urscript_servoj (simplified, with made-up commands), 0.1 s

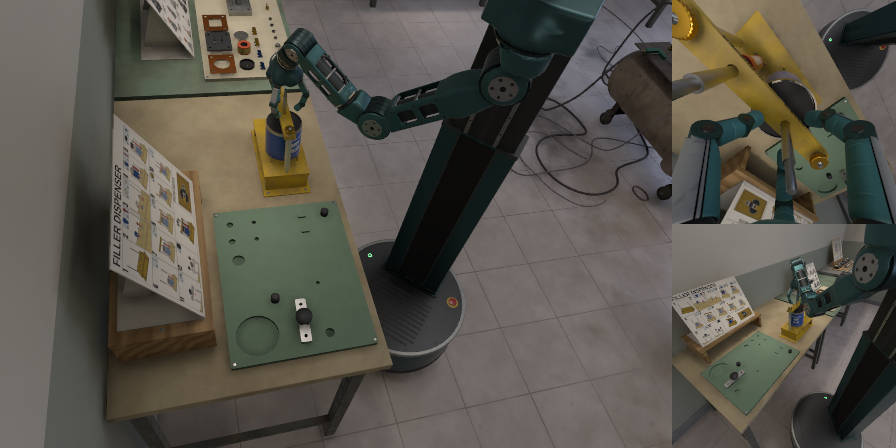R joints 80 41 86 -20 -95 -153, 138 -525 1018, 2 5 -100, 42 91 5, 56, tips 0 -36 153, 31 18 152, -31 18 153. Torso joints 721. Base. Camera 1084 73 1974, -56 -22 -80, -51 85 13
servoj([1.3959, 0.7175, 1.5053, -0.3566, -1.6660, -2.6732])
rq_move(159)
set_thumb([0.000, -0.036, 0.153])
set_index([0.031, 0.018, 0.152])
set_middle([-0.031, 0.018, 0.153])
set_torso([0.721])
set_base([0.000, 0.000, 0.0000])

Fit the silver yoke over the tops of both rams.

servoj([1.3960, 0.7611, 1.5344, -0.3599, -1.7330, -2.6987])
set_index([0.032, 0.018, 0.153])
set_middle([-0.032, 0.019, 0.153])
